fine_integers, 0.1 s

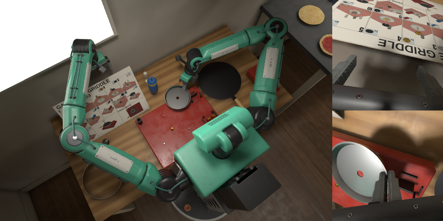R 442 -122 136, -11 32 -94, 32 -89 -34, 4. L 685 220 290, 0 0 -100, 0 100 0, 110. Base. Camera 2 251 1280, 32 -18 -93, -57 -82 -4
44181,-12248,13587,-27574,-4772,798,364,68465,22043,28999,22,-31394,-19,11000,0,0,0

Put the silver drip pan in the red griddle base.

41120,-7684,13405,-26677,-8440,1514,9,68480,22083,28964,22,-31405,-7,11000,-1,-1,-2
